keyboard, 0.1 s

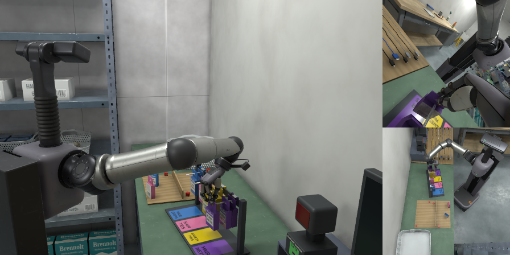R 76 516 979, 5 99 -13, -92 0 -38, 0, tips 12 34 105, 20 43 106, 5 45 105, -8 36 48. Base. Camera 721, 0 26 97, 100 -1 0

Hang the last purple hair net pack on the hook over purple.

> d1 k1 e1
